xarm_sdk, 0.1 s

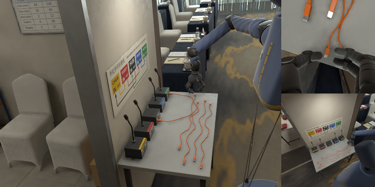R 539 -548 44, 2 -7 -100, 98 21 0, 28, tips 0 -26 159, 15 25 160, -15 25 160. Base. Camera 531 1491 1085, 21 -87 -45, -98 -18 -10
arm.set_servo_cartesian([538.6, -548.1, 44.2, -180.0, 4.1, 102.4])
arm.set_gripper_position(158)
arm.move_thumb(0.0, -26.3, 158.8)
arm.move_index(15.2, 24.5, 160.2)
arm.move_middle(-15.2, 24.6, 160.0)
base.move(0.0, 0.0, 0.0)

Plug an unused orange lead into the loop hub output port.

arm.set_servo_cartesian([539.3, -545.6, 23.2, -179.9, 4.0, 100.4])
arm.move_thumb(0.0, -26.2, 158.8)
arm.move_index(15.2, 24.6, 160.1)
arm.move_middle(-15.2, 24.7, 159.9)
base.move(0.1, 0.0, 0.0)
